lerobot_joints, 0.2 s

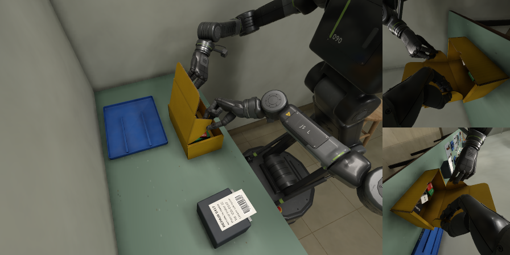R joints 33 45 -35 105 69 -54 -68, 517 -177 155, 63 1 -77, 2 100 3, 0, tips 15 36 123, 23 49 125, 6 53 123, -10 43 56, -22 41 51. L joints 55 32 -82 112 4 -50 1, 499 10 144, 80 13 -59, -19 98 -5, 0, tips 15 -37 123, 24 -50 125, 6 -51 123, -10 -43 56, -22 -41 51. Torso joints 378. Base. Camera 675 424 676, -17 -61 -77, -96 27 0
{"right_j1.pos": 32.9, "right_j2.pos": 44.6, "right_j3.pos": -34.6, "right_j4.pos": 105.0, "right_j5.pos": 68.6, "right_j6.pos": -53.6, "right_j7.pos": -68.5, "right_grip.pos": 0, "right_thumb_x.pos": 14.7, "right_thumb_y.pos": 36.0, "right_thumb_z.pos": 123.5, "right_index_x.pos": 23.3, "right_index_y.pos": 49.2, "right_index_z.pos": 124.6, "right_middle_x.pos": 5.8, "right_middle_y.pos": 53.5, "right_middle_z.pos": 123.3, "right_ring_x.pos": -10.0, "right_ring_y.pos": 43.3, "right_ring_z.pos": 56.1, "right_little_x.pos": -21.7, "right_little_y.pos": 41.4, "right_little_z.pos": 51.2, "left_j1.pos": 54.9, "left_j2.pos": 32.3, "left_j3.pos": -81.8, "left_j4.pos": 111.8, "left_j5.pos": 3.9, "left_j6.pos": -50.2, "left_j7.pos": 1.1, "left_grip.pos": 0, "left_thumb_x.pos": 15.1, "left_thumb_y.pos": -37.4, "left_thumb_z.pos": 123.3, "left_index_x.pos": 23.7, "left_index_y.pos": -50.5, "left_index_z.pos": 124.6, "left_middle_x.pos": 6.1, "left_middle_y.pos": -51.3, "left_middle_z.pos": 123.4, "left_ring_x.pos": -10.0, "left_ring_y.pos": -42.6, "left_ring_z.pos": 55.8, "left_little_x.pos": -21.5, "left_little_y.pos": -41.5, "left_little_z.pos": 50.9, "t1.pos": 378.1, "forward.pos": 0.0, "left.pos": 0.0, "turn_left.pos": 0.0}

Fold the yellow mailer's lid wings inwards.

{"right_j1.pos": 24.0, "right_j2.pos": 47.8, "right_j3.pos": -33.9, "right_j4.pos": 109.1, "right_j5.pos": 64.7, "right_j6.pos": -39.5, "right_j7.pos": -75.5, "right_grip.pos": 0, "right_thumb_x.pos": 16.2, "right_thumb_y.pos": 48.5, "right_thumb_z.pos": 119.5, "right_index_x.pos": 21.8, "right_index_y.pos": 43.2, "right_index_z.pos": 122.1, "right_middle_x.pos": 5.8, "right_middle_y.pos": 51.0, "right_middle_z.pos": 122.4, "right_ring_x.pos": -10.4, "right_ring_y.pos": 42.9, "right_ring_z.pos": 56.0, "right_little_x.pos": -21.1, "right_little_y.pos": 40.6, "right_little_z.pos": 51.8, "left_j1.pos": 43.5, "left_j2.pos": 33.7, "left_j3.pos": -81.1, "left_j4.pos": 110.3, "left_j5.pos": -26.5, "left_j6.pos": -42.6, "left_j7.pos": 5.2, "left_grip.pos": 0, "left_thumb_x.pos": 15.4, "left_thumb_y.pos": -50.0, "left_thumb_z.pos": 118.4, "left_index_x.pos": 21.8, "left_index_y.pos": -43.8, "left_index_z.pos": 122.0, "left_middle_x.pos": 5.7, "left_middle_y.pos": -48.7, "left_middle_z.pos": 121.9, "left_ring_x.pos": -10.0, "left_ring_y.pos": -42.5, "left_ring_z.pos": 55.8, "left_little_x.pos": -20.8, "left_little_y.pos": -41.3, "left_little_z.pos": 51.1, "t1.pos": 378.7, "forward.pos": 0.1, "left.pos": 0.0, "turn_left.pos": 0.0}
